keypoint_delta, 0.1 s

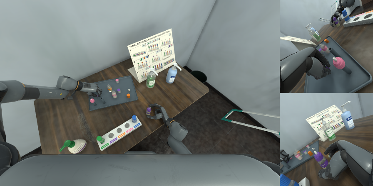R 69 687 299, -89 40 24, 26 -1 97, 55, tips 17 11 123, 27 82 125, 6 82 125, -13 40 67. L -311 680 422, 8 99 8, -96 10 -26, 3, tips 17 -38 124, 24 -56 124, 6 -57 124, -14 -43 56. Base. Head 0 57. Camera 726, 0 84 54, 100 0 0

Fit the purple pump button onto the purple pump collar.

R500500500501500500500500500t500499500i500500500m500500500r500501500 L512472495504499502495500501t502488495i499506498m500507497r500500500 B500500500
